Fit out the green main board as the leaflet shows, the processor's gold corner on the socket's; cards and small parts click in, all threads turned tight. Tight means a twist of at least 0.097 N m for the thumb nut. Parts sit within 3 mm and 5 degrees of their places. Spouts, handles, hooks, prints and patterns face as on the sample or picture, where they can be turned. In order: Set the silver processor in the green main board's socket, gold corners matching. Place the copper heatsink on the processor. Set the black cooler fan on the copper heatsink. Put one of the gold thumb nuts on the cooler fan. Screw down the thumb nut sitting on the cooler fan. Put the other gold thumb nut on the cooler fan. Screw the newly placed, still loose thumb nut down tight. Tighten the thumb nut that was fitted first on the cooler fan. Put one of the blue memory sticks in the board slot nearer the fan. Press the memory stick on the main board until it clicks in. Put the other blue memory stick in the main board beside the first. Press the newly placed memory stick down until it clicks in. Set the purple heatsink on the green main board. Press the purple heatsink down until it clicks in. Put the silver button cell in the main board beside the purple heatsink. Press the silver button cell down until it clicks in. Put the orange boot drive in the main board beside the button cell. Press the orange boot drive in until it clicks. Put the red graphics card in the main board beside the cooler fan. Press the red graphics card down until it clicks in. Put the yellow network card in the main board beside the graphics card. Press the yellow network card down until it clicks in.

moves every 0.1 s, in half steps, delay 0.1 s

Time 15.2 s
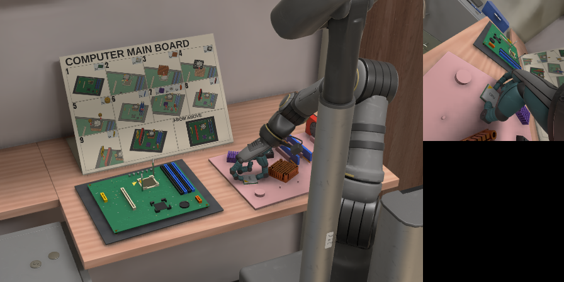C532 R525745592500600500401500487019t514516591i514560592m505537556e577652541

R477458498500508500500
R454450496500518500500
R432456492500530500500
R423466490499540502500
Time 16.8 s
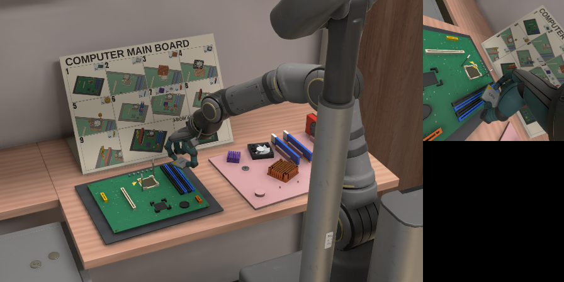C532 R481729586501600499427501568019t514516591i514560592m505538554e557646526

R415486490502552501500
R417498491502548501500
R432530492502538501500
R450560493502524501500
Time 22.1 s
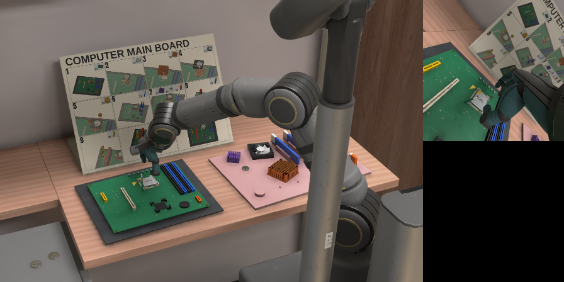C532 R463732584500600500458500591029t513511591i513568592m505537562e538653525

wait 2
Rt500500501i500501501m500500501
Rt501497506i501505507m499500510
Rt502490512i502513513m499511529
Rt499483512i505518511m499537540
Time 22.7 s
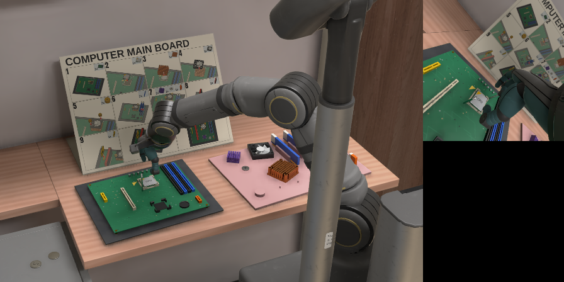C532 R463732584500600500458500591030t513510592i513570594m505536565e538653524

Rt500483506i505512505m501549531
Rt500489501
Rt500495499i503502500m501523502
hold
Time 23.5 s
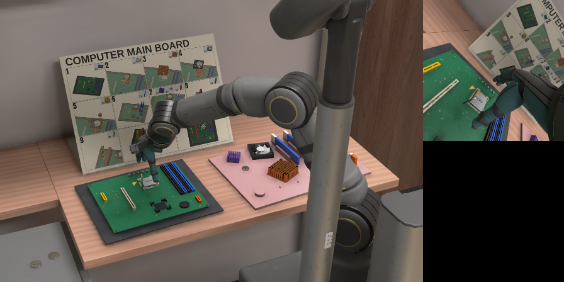C532 R463732584500600500458500591080t513490603i520589604m505590606e538653524

R528460506500496500500i500493501m500496500
R559456511500494500500m500494500
R594466517500488500500t499503500m500498500
R619484520500482500500t499500500m500496500
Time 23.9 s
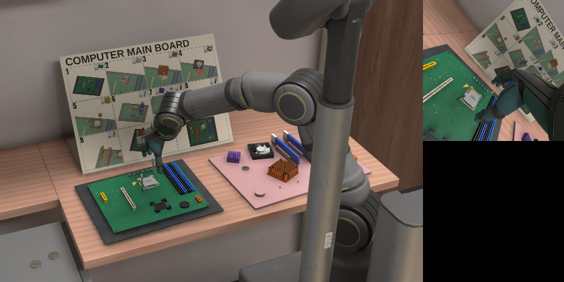C532 R468726585500600500456500590071t513499604i520581606m505583605e542651524

R632500522500478500500t500499500
R635506522500478500500
R637508523500478500500
R637508523500478500500
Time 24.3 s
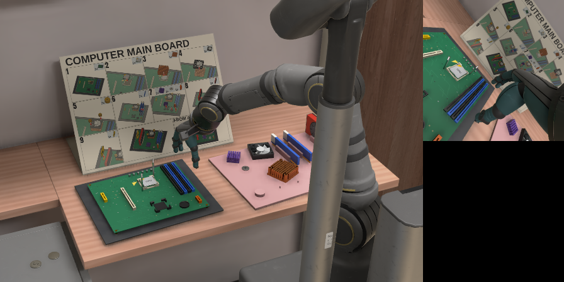C532 R489725589499600500446500584070t513498604i520581606m505581605e556645520

R637508523500478500500
R635508525500476500500
R635510525500476500500
R635510525500476500500
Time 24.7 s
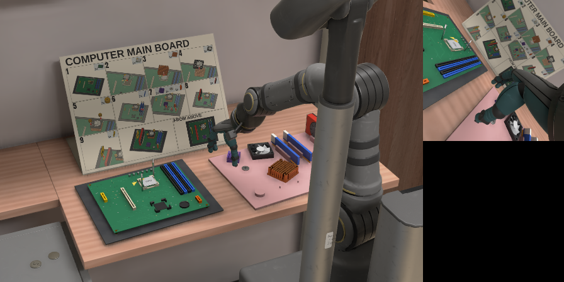C532 R511727592499600500436500577070t513498604i520581606m505581605e565643515

R635510525500476500500
R634508524500476500500
R625514522500480500500
R609518520501484498500
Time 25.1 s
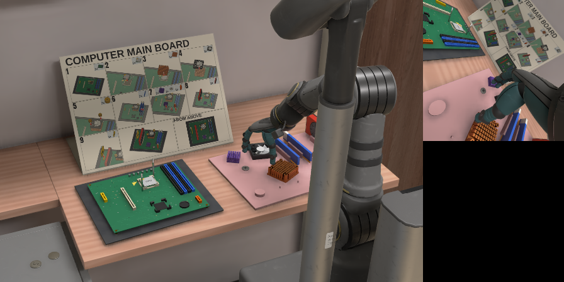C532 R533728596499600500427500568070t513498604i520581606m505581605e569643514

R578526515
R547528510
hold
R508512503
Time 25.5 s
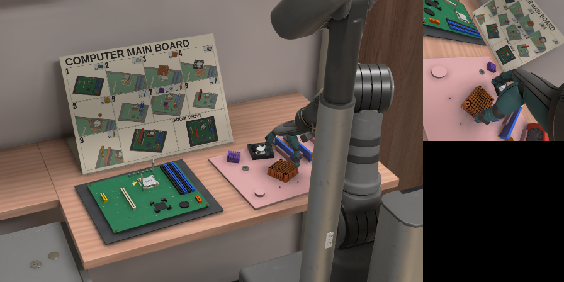C532 R546732598500600500423500564070t513498604i520581606m505581605e569643518

hold
hold
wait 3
R497500500
hold
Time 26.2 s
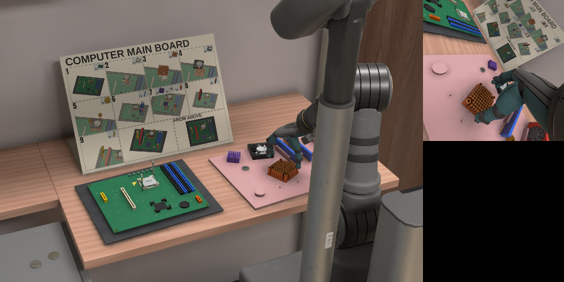C532 R546733599500600500423500564070t513498604i520581606m505581605e569643519

hold
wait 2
R500506500
R500512500
R502524501
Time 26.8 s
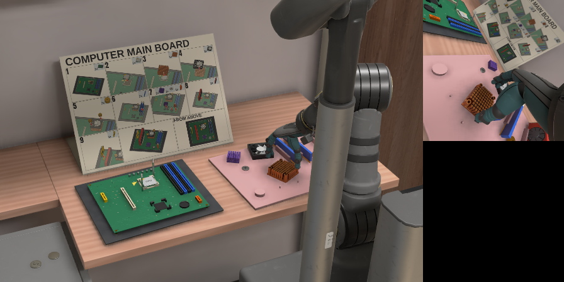C532 R546734599500600500423500564070t513498604i520581606m505581605e569643519

R502532501
R502532501
R500526500
hold
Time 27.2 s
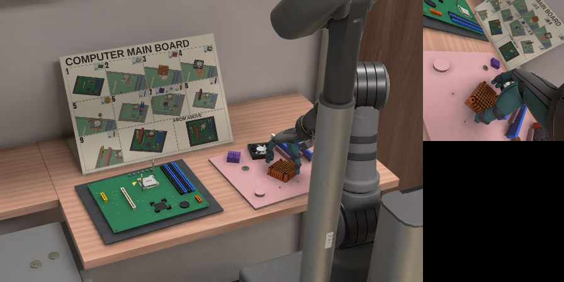C532 R546738598500600500423500564070t513498604i520581606m505581605e568644522

hold
hold
hold
Rt500506500i500496500m500495500
hold
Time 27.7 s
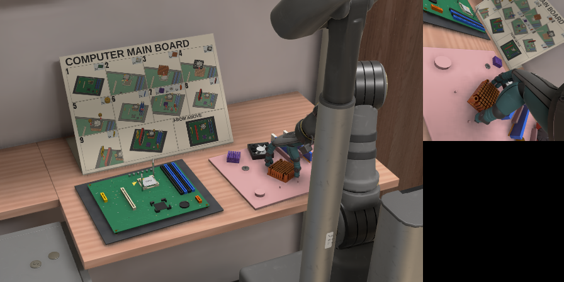C532 R546740598500600500423500564070t513498604i520581606m505580605e568644523

Rt500506500i500496500m500495500
Rt500506500i500496500m500495500
Rt500506500i500496500m500495500
Rt500501500i500496500m500495500
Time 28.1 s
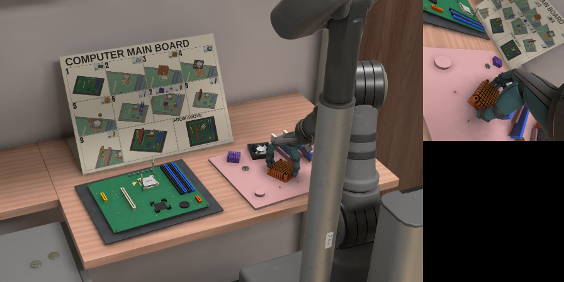C532 R546740598500600500423500564057t513505604i520575606m505574605e568644523

Ri500496500m501500500
Ri500496500
Rt500509500i500499500m500497500
Rt501518499i500495500m499492499
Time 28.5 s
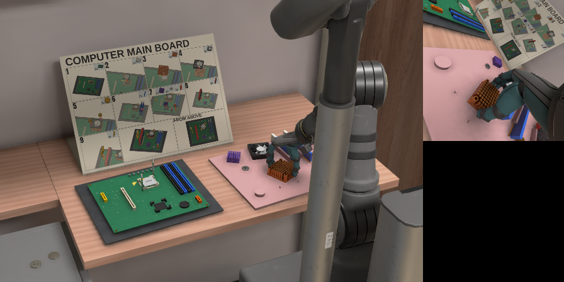C532 R546740598500600500423500564055t513505604i520572606m506573605e568644523

Rt501524497i499492499m499489498
Ri499491499
Rt501522497i499489499m500488498
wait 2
R500488503
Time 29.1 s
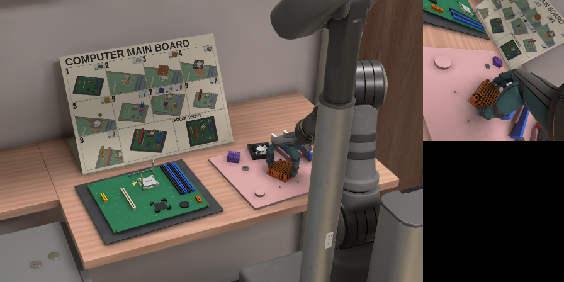C532 R546740598500600500423500564052t513508604i519572605m505572605e568644523

R494476501
R472458497500502500500
R443448490500506500500
R409450485500512500500
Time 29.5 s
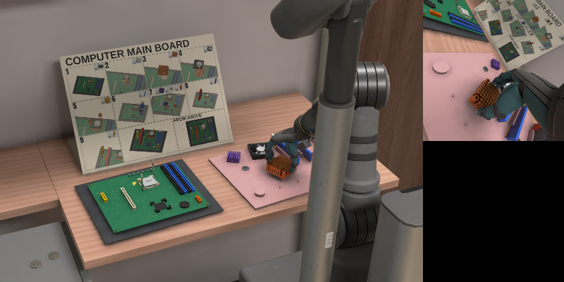C532 R544736598500600500424500564052t513508604i519572605m505572605e568644521

R385458481499518502500
R371468480499520502500
R367472479500522500500
R365474478500522500500
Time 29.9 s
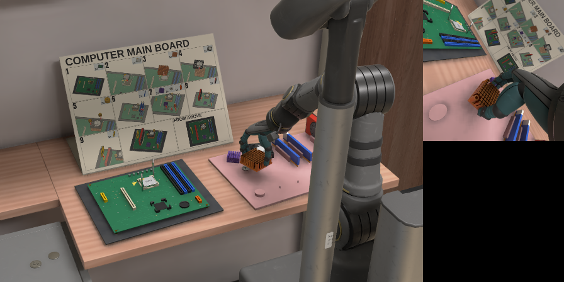C532 R526730595500600500430500571052t513508604i520572605m505572605e568643515

R365474478502522501500
R363474477500522503500
R365474478500522503500
R365474478500522503500
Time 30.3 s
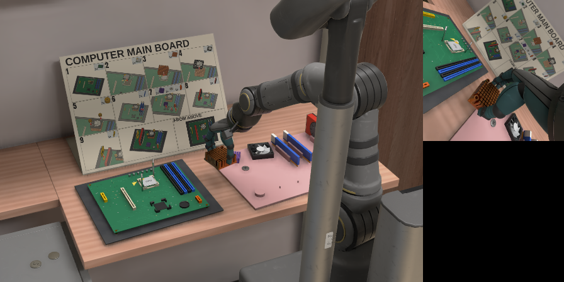C532 R504726591500600500439500579052t513508604i520572605m505572605e565643516

R367476479502522501500
R364476480502522501500
R367476479502522501500
R375482481500520500500
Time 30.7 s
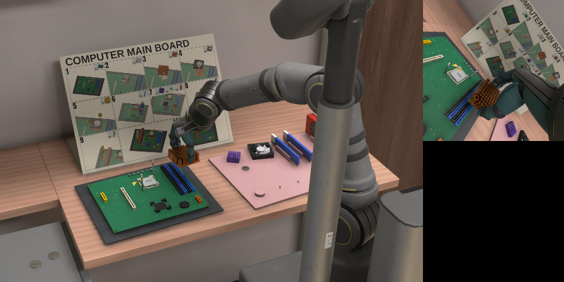C532 R481722587500600500448500586052t513508604i520572605m505572605e556645520

R390490481499516502500
R421504487t500522497
R453514493
R481514499
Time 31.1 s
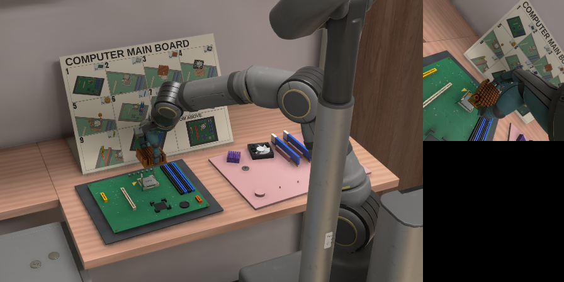C532 R464721584500600499456501590052t513508605i520572605m505572605e544650525

R494506501502500501500
R500500500
hold
hold
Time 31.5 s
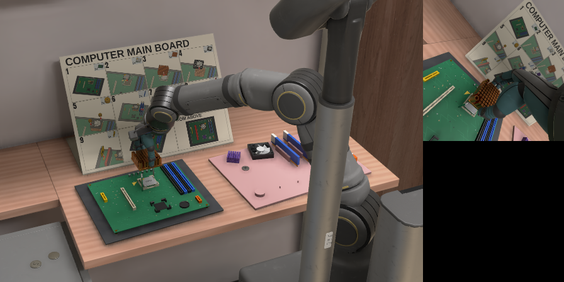C532 R462723584500600500456500590052t513508604i520572605m505572605e542651525

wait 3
R504496501
hold
hold
R503498502
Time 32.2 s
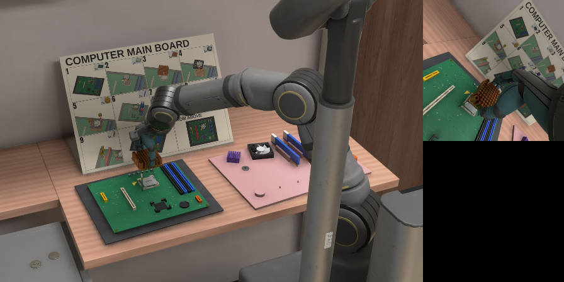C532 R463723584500600500456500590052t513508604i520572605m505572605e542651525

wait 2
R502498501
R500502500
R500504500500500497500
R500508500
R500508500
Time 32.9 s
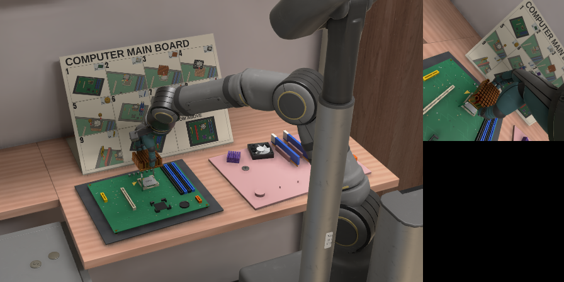C532 R463723584500600500456500590052t512508604i520572605m505572605e542651525

R501510498
R503510500
R503512500
R502512501
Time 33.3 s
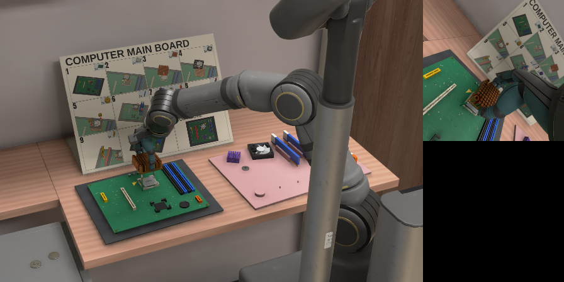C532 R462725583501600500456501590052t512508604i520572605m505572605e541652525

R502512501
R502512501
R502512501
R502512501
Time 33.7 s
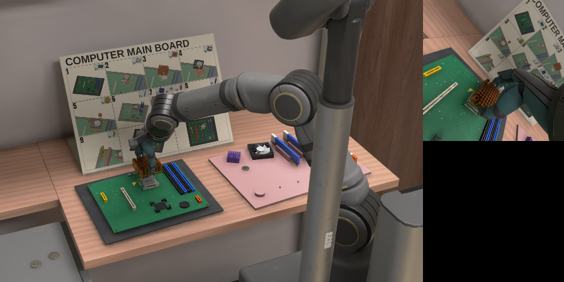C532 R462728584501600500456501590052t512508604i520572605m505572605e540652526

R502512501
R502512501
R502512501
R502512501
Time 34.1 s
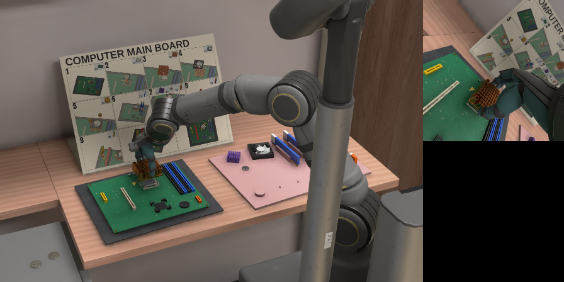C532 R462730584501600500456501590052t512508604i520572605m505572605e539653526

R502512501
R503512500
R503512500
R503514500
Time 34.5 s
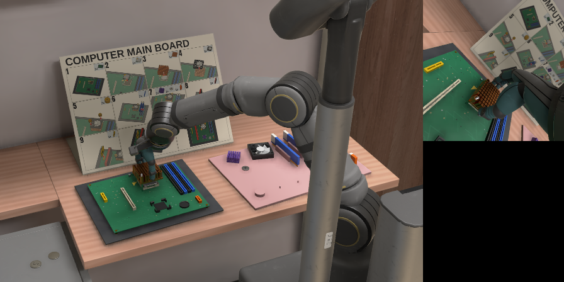C532 R462732584501600500456501590052t512508604i520572605m505572605e539653526

R502514501
R502514501
R502512501
R502508501
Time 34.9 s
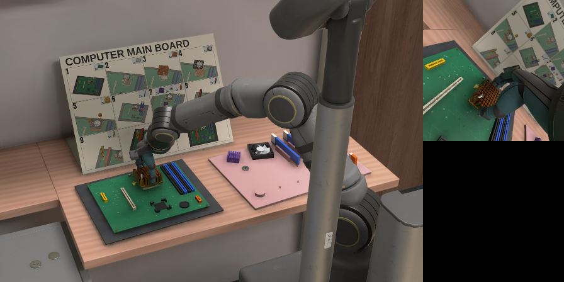C532 R462735583501600500456501590052t512508604i520572605m505572605e538654526

R502504501
hold
hold
R502498501
hold
hold
hold
R502498501
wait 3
Rt501515499i499493500m500492499
Rt500504500i500498500m500498500
Rt500499500i500501500m500501500
R502500501t500499500i500501500m500501500
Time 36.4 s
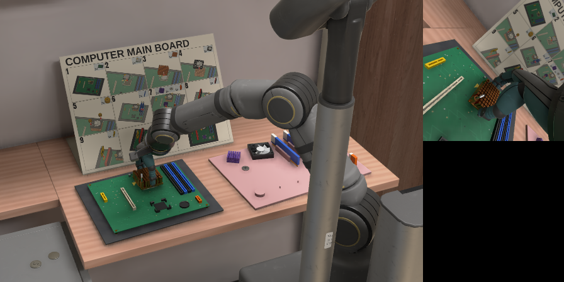C532 R462736583501600500456501590054t512506605i519573605m505573605e537654526

Rt500499500i500502500m500502500
Rt500498500i500503500m500502500
Rt500493500i500506500m500506500
Rt500492500i500507500m500507500
hold
Ri500502500
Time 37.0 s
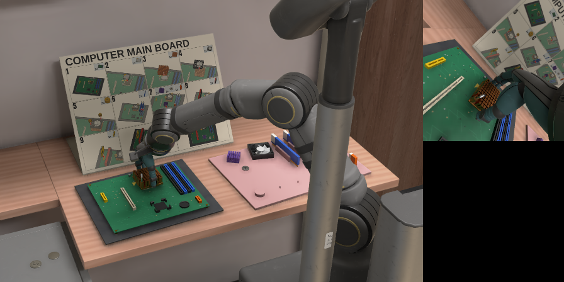C532 R462736583501600500456501590067t512500605i520579605m505579605e537654526

R502496501
R502488501
R506476502t500501500
R518454509500502500500
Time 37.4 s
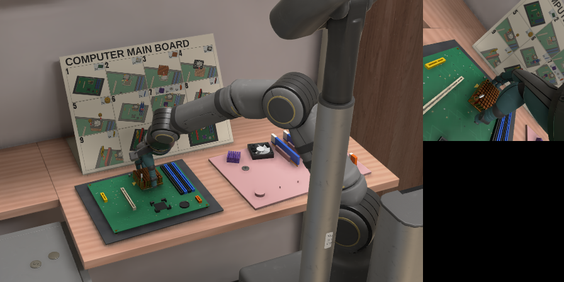C532 R462736583501600500456501590072t512497605i520581605m505581605e537654526

R539440521500504500500
R569448538500508500500
R595468553500510500500
R614490561500512500500
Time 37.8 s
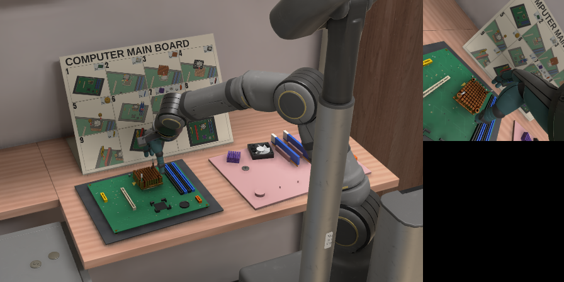C532 R469727587501600500458500591071t512498605i520581605m505581605e543651525

R620502566500512500500
R623508565500514500500
R623510565500514500500
R623510565500514500500
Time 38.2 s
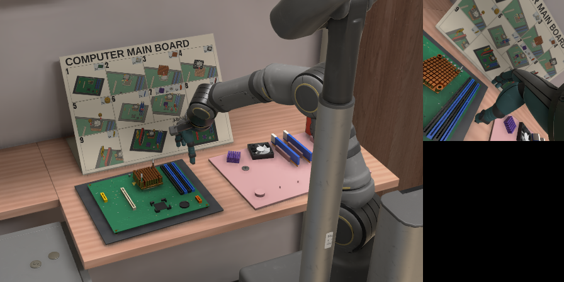C532 R488727598500600500465500594071t512498605i520581605m505581605e551648525

R622510567500514500500
R622510567500514500500
R620510566500514500500
R623508565500514500500
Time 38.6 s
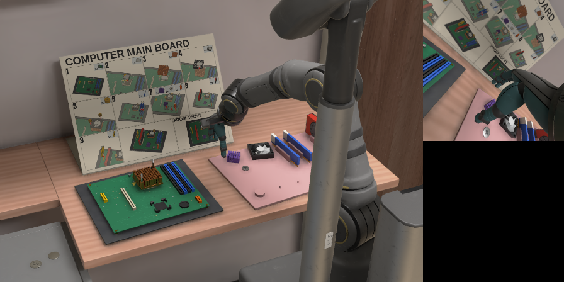C532 R508729608500600500472500596071t512498605i520581605m505581605e556647526

R620510563500512500500
R612516560500510500500
R595520553500508500500
R567526537
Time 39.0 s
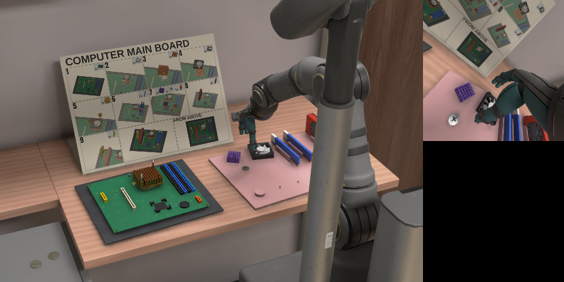C532 R527731619500600500479500598071t512498605i520581605m505581605e560647529

R539526521
R516520509
hold
R502502501
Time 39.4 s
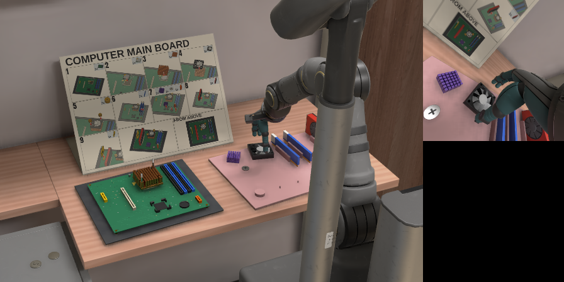C532 R534735622500600500480500598071t512498605i520581605m505581605e562648533

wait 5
R499500502
hold
hold
hold
R500506500
R500512500
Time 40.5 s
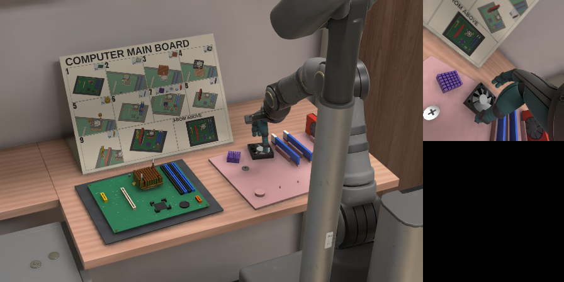C532 R534735622500600500480500598071t512498605i520581605m505581605e561648533

R500524500
R499532502499502502500
R500532503
R502526501
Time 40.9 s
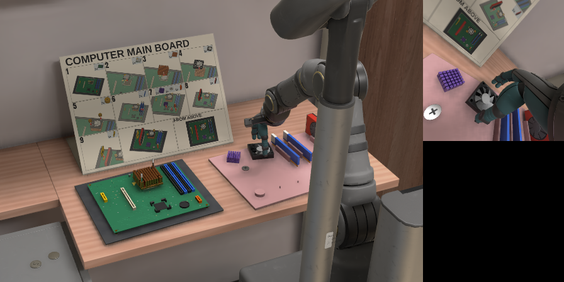C532 R533738622500600500480500598071t512498605i520581605m505581605e561649534

R502514501500500500500
hold
hold
hold
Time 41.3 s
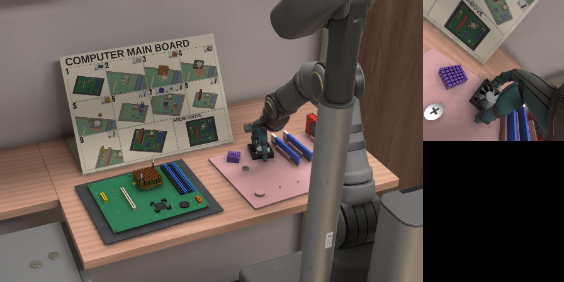C532 R533741622500600500481500598071t512498605i520581605m505581605e560650536

Rt500502500i500497500m500497500
Rt500505500i500494500m500495500
Rm500495500
Rt500504500i500494500m500495500
Rt500504500i500494500m500495500
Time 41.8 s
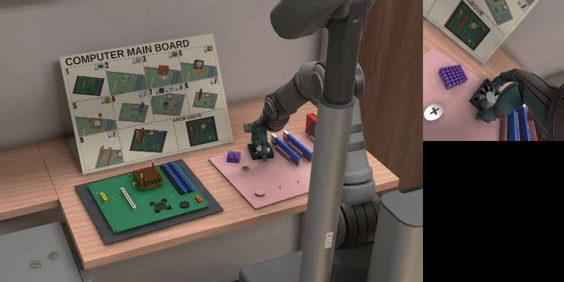C532 R533741623500600500481500598061t513502605i520576605m505577605e560650536

Rt500504500i500494500m500495500
Rt500504500i500495500m500495500
Rt500499500i501500500m500495500
Rt500502500i500499500m500499500
Rt500508500i500497500m500498499
